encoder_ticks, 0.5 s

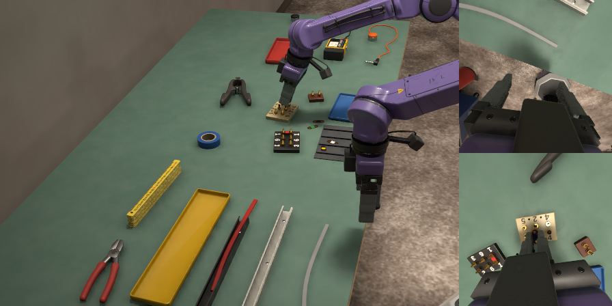R joints 112 -2 14 39 -1 -71 49, 729 -194 52, 26 -8 -96, -27 -96 0, 12. L joints 149 26 8 89 -9 -75 29, 541 340 111, 0 0 -100, 0 -100 0, 94. Torso joints 670. Camera 644 1345 880, 14 -83 -55, -99 -13 -5
3325,2029,2204,2494,2035,1245,2604,12,3744,2342,2143,3064,1947,1196,2378,94,670

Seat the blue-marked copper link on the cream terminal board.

3294,2028,2203,2440,2041,1224,2607,8,3744,2342,2143,3063,1948,1194,2378,94,670
